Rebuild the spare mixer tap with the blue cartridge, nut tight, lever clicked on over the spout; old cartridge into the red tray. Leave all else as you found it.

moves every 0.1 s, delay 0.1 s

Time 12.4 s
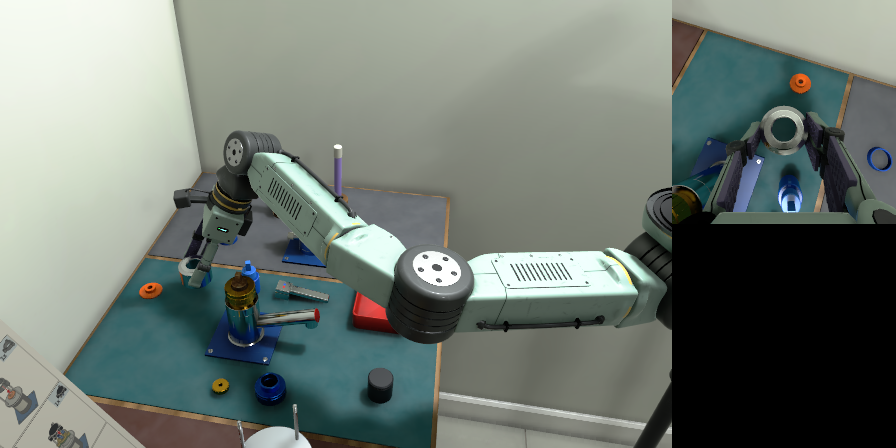C537 R438673441454588493485500599053e528627378

R498526502
R499517501
R500509500
hold
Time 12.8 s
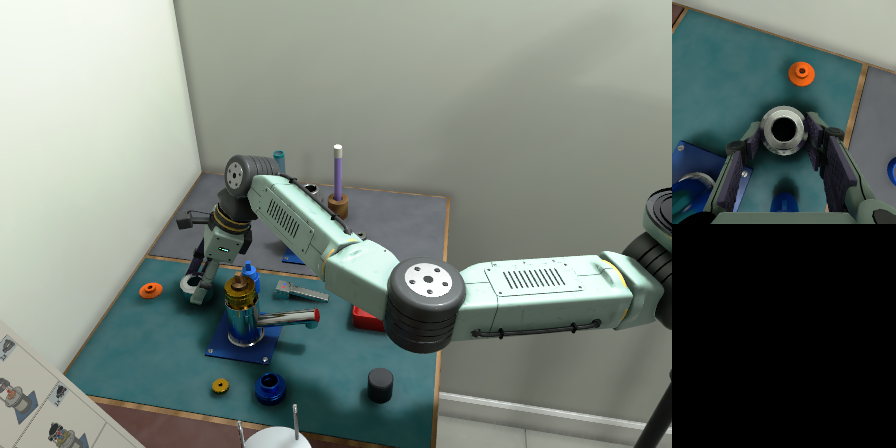C537 R437682442454588493484500599053e527633380

hold
hold
R500500500500500500518
hold
hold
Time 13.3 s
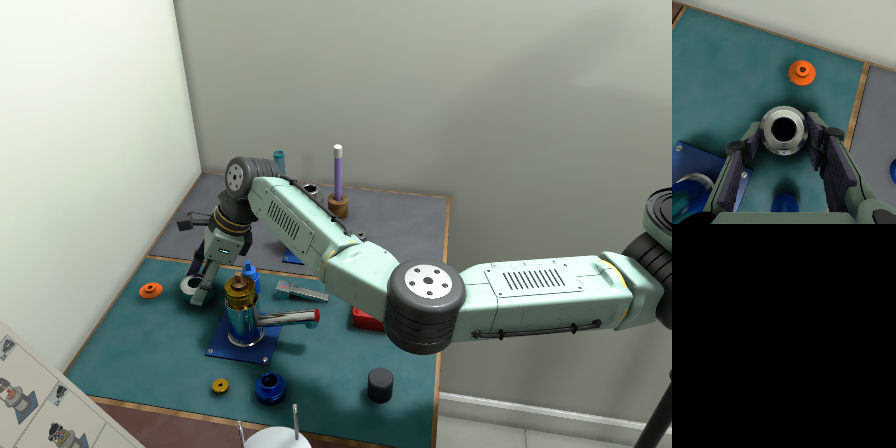C537 R437683442453588493484500599054e527634380

R500499500
R500492500
R500484500
R502473499500501499500e501484500
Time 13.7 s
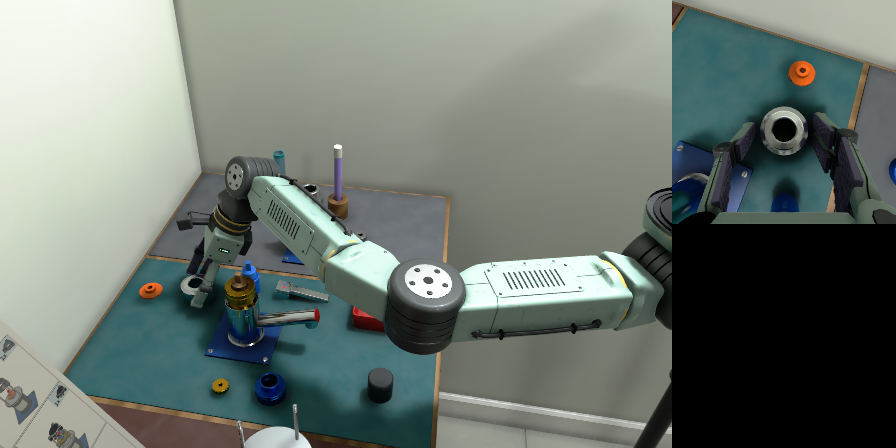C537 R437682442453588493484500599071e527633380

R504465496500502498500e502480498
R511462489500505494500e503479494
R519465483500508489500e505482489
R523469478500511486500e506485486
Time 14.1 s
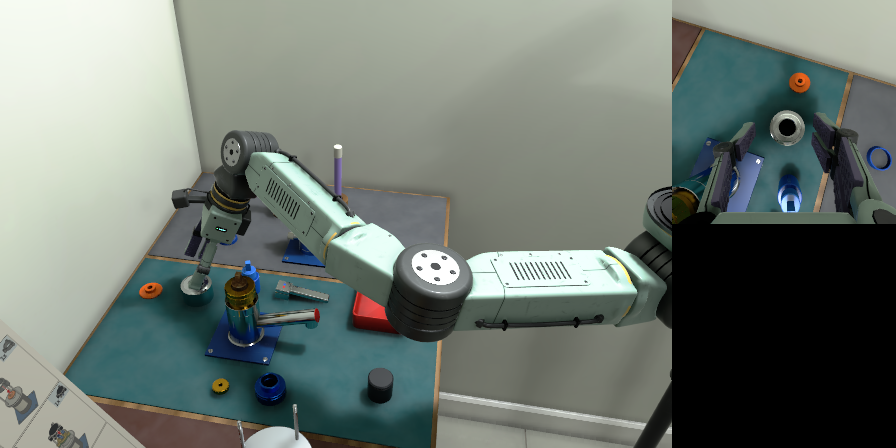C537 R439669440457590494488501599071e528626379

R524473477500512486500e505485488
R524475477499512486500
R524476478499511486500
R524476477500511485500
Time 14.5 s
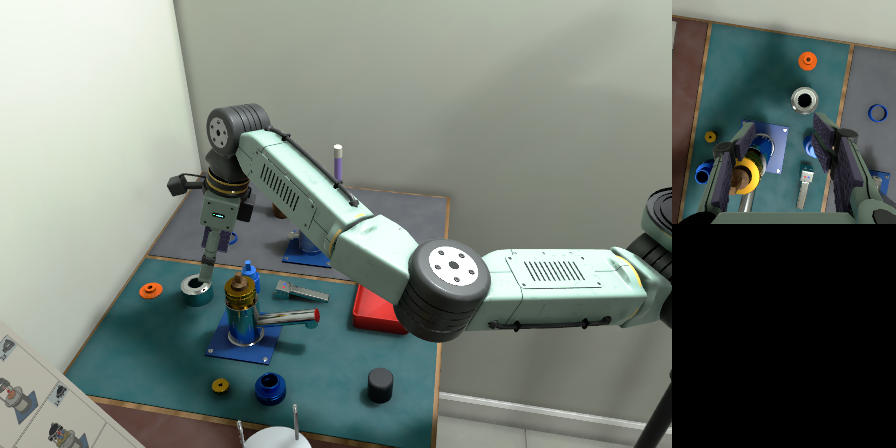C537 R449657431474596499505503600071e530620373

R524478477500511485500
R522488478500511486500
R520501481499510488500e504493493
R511519488500506492500e505498490
